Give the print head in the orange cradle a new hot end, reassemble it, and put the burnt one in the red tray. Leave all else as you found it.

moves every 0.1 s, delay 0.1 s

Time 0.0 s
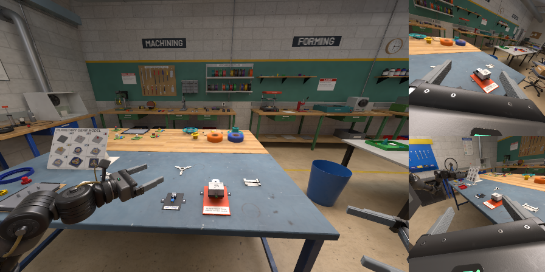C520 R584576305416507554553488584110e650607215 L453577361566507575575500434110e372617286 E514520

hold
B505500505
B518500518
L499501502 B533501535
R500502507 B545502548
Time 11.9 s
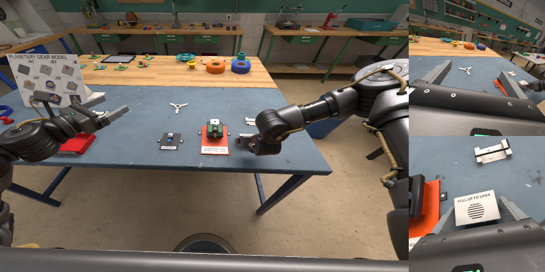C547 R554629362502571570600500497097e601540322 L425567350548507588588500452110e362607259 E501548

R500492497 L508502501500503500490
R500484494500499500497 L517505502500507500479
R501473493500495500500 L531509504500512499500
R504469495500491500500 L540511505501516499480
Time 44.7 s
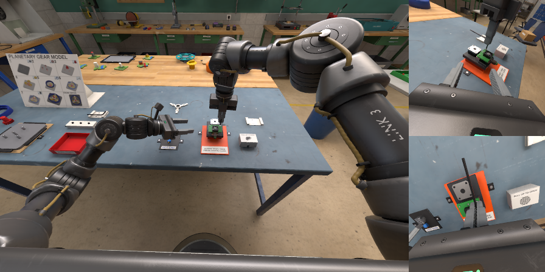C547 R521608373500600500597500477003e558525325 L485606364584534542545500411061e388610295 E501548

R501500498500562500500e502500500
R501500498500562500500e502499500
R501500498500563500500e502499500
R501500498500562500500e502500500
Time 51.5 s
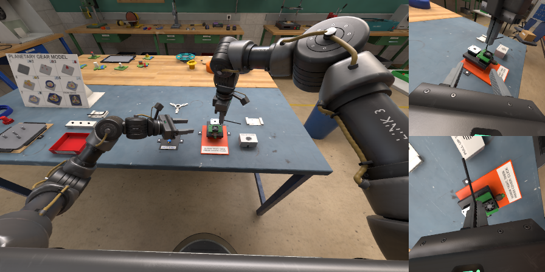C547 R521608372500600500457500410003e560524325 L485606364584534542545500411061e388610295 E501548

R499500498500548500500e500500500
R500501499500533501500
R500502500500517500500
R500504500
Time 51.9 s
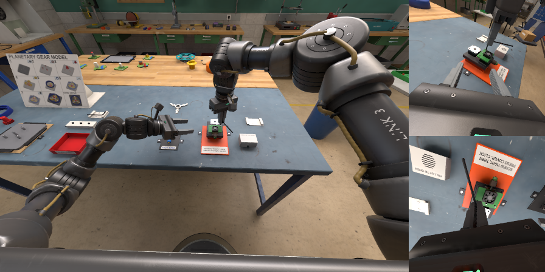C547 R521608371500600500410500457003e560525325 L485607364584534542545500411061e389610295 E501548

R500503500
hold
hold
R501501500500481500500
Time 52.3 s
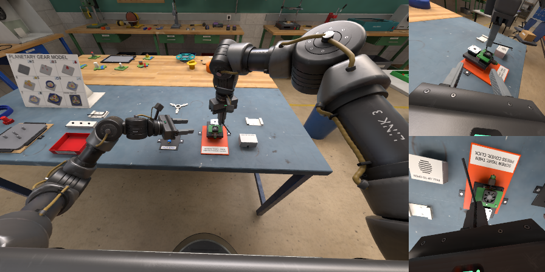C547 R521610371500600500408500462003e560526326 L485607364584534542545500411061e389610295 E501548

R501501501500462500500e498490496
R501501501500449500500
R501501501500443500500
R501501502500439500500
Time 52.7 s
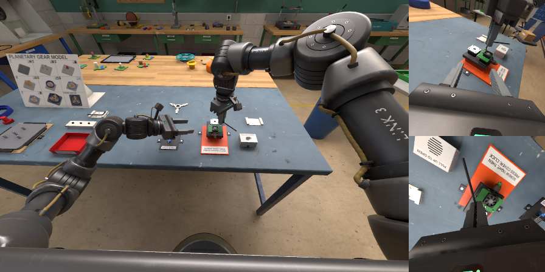C547 R521609372500600500433500426003e560522325 L485606364584534542545500411061e388610295 E501548

R501501502500439500500e494496499
R500501502500439499500e497500499
R500501502500438500500e498501500
R499501502500438500500e498501500
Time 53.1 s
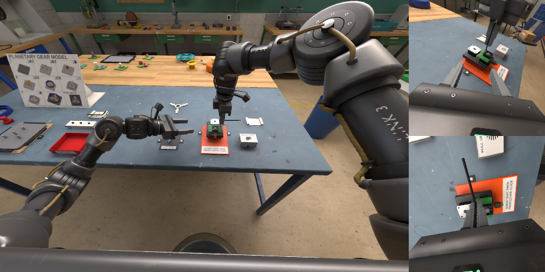C547 R521609372500600500513500401003e558520323 L485606364584534542545500411061e389610295 E501548

R499501501500439500500e499501500
R499501501501438500500e499500500
R498501501500438500500e499502500
R498501500500438500500e498503501
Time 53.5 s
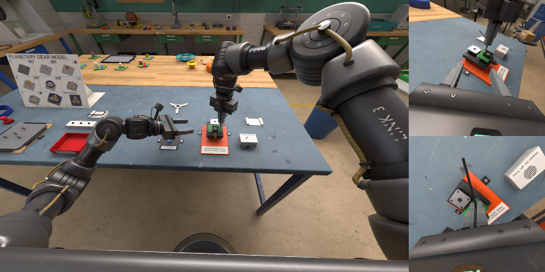C547 R521609373500600500585500447003e557520323 L485606364584534542545500411061e389610295 E501548

R498501500500438500500e499501500
R498501500500439500500e499501500
R499501499500439500500e500500500
R499501499500439500500e500500500
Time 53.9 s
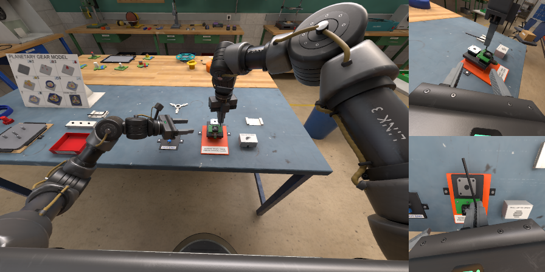C547 R520609373500600500595500532003e556520323 L485606364584534542545500411061e388610295 E501548

R499501499500438500500e501500500
R499501498500438500500e500500500
R500501498500438500500e501499500
R500501498499438500500e501500500
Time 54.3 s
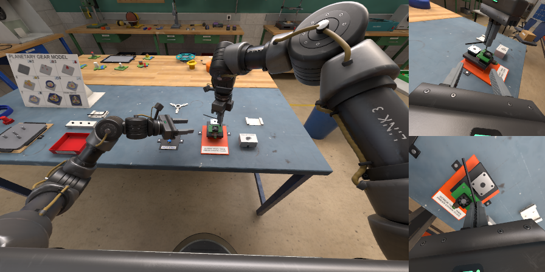C547 R519609373500600501536499593003e556520323 L485606364584534542545500411061e389610295 E501548

R500501498499439500500
R501501498500438500500
R501501498500441500500
R501501499500453500500
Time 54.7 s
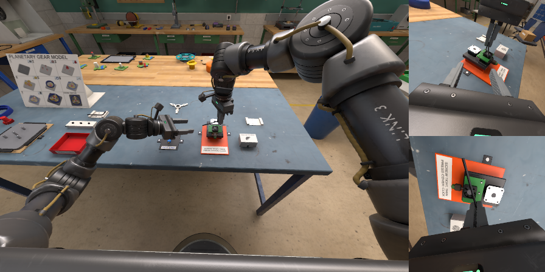C547 R519609372500600500451500587003e556517322 L485606364584534542545500411061e388610295 E501548

R501501500500469500500
R501501500500488500500
R500501500500502500500
hold
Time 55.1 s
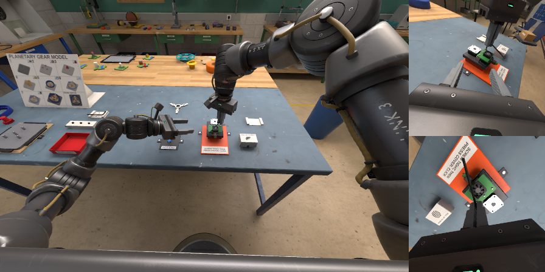C547 R520609371500600500417500555003e555514321 L485606364584534542545500411061e389610295 E501548

R500501500500503500500
hold
hold
R500496500
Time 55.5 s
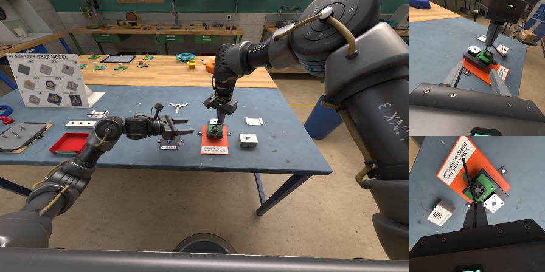C547 R520609371500600500419500559003e555515321 L485606364584534542545500411061e389610295 E501548

R500491500
R503484500
R508480500
R523481502
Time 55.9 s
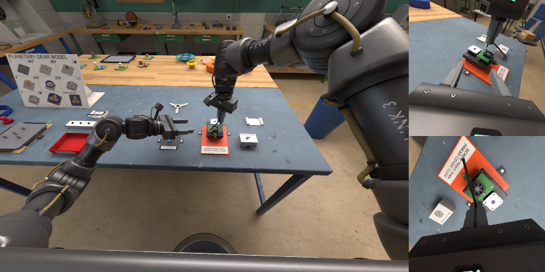C547 R520606371500600500419500559003e555512320 L485606364584534542545500411061e389610295 E501548

R538486505 L501500500500500501500
R549493508e532496500 L504500500499497501500
R553499508 L508498500498494502500
R553502508 L513497499495488503500
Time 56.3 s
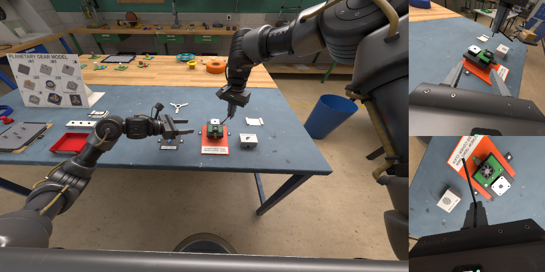C547 R534600373500600500420500559003e565508319 L486606364583535543546500411061e389610295 E501548

R552501508 L516495499494483504500
R550501507 L520494498493479505500
R545501507 L522495498492478505500
R533501505 L522494498492478505500
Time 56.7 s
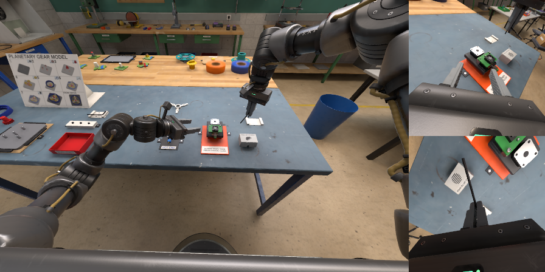C547 R555601377499600500420499559003e577508318 L492605363570543557564496423061e396609302 E501548

R521501503 L519494498493479505500e539454547
R511500501 L517494497494481504500e536432550
L514495497495485504500e530413546
R501499500 L512495498495486503500e533396538
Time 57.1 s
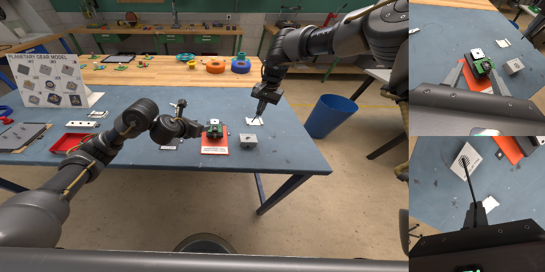C547 R565601378500600500420500559003e582509317 L501603362549553569583494445061e411592319 E501548

L510497498494486503500e540389527
R500500500 L512497498493483504500e563385514
L514497499492479505500e581393498
L516501501492478506500e582424487
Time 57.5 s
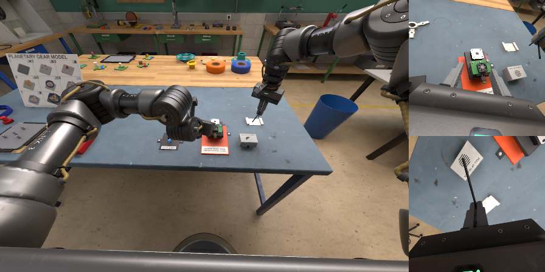C547 R566601378500600500420500559003e582509317 L506601361532560574593495463061e429549331 E501548

L517508504493479505500e572457483
L514512505494483504500e555481485
L510511506496488502500e538493489
L505507503497494501500e520499494
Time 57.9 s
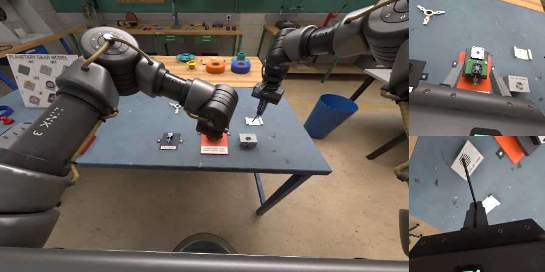C547 R565601379500600500420499559003e582509318 L512604363507568573600499492061e457527326 E501548

L502502501
hold
L500500499500500500500
hold
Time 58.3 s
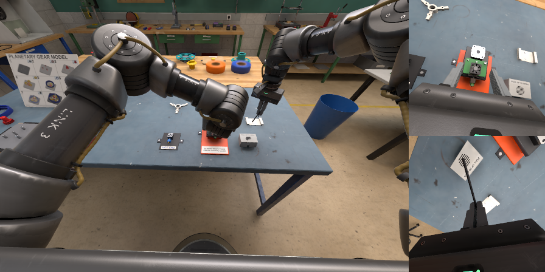C547 R565601378500600500420500559003e582509318 L514605364502570572600500497061e462527325 E501548

hold
hold
L500503502500500500495
L500507504500500500483e503500499
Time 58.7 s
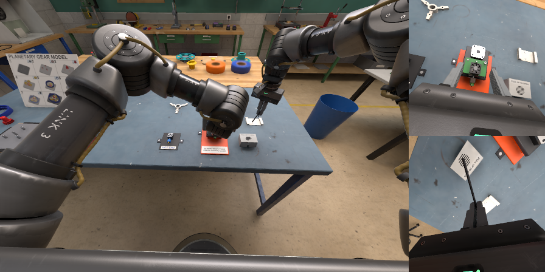C547 R565601378500600500420500559003e582509318 L514605364502570572600500497061e463527325 E501548

L500513508e505498498
L500515510500500500487e506499498
L500513508e504504500
L500510506500500500495e501505501
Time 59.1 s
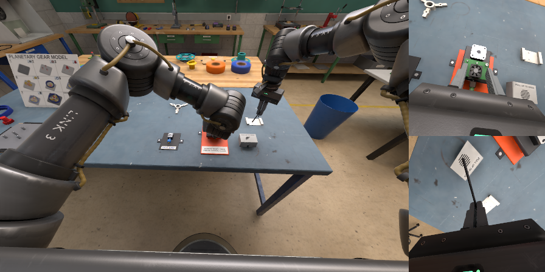C547 R565601378500600500420500559003e582509318 L514611367502570572600500498042e464527324 E501548

L500506504
hold
L500500500
L500500500500500500463
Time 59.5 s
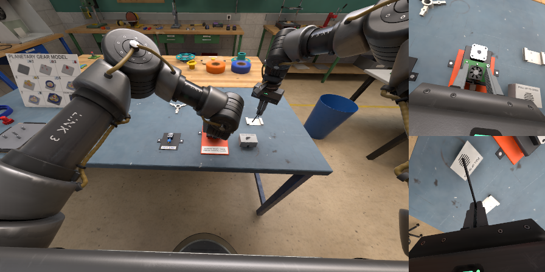C547 R565601378500600500420500559003e582509318 L514613368501570572600500497037e465528324 E501548

hold
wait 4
L500498500
L500496500
L500493500
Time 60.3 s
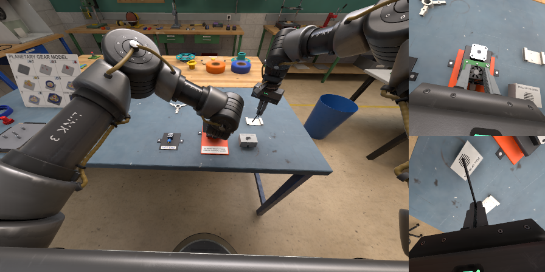C547 R565601378500600500420500559003e582509318 L514613368501570572600500497029e465528325 E501548

L500491500
L500488500
L498487500
L492486505
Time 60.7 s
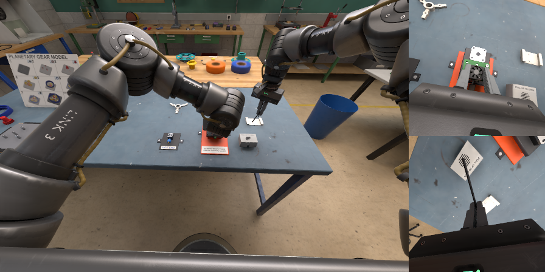C547 R565601378500600500420500559003e582509318 L514609368501570572600500498029e464526324 E501548

L484487511
L471492519500501500500
L459497526
L453501531e449500508
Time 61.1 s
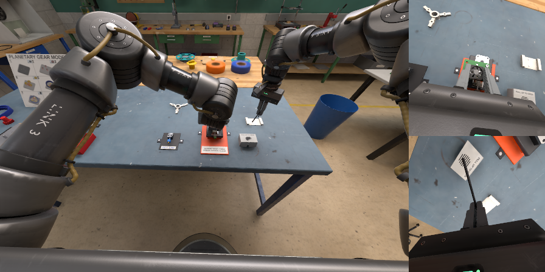C547 R565601378500600500420499559003e582509318 L508604373502570572600501497029e456523325 E501548

L452503532500501500500e449501505
L455511529
L459521526
L469533519
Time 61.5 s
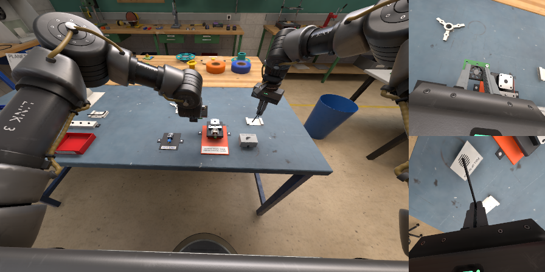C547 R565601378500600500420500559003e582509318 L489606385502570572600501496029e436524328 E501548

L480540513
L488535507
L494523504
L497510501
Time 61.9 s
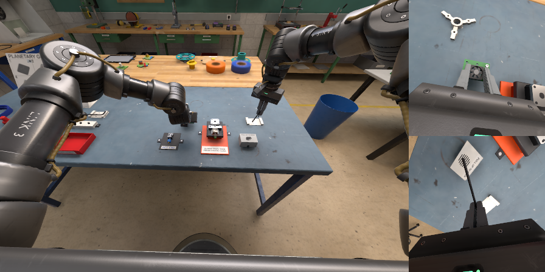C547 R565601378500600500420500559003e582509317 L479621391502570572600501496029e428535330 E501548

L499503500
hold
hold
L501504499
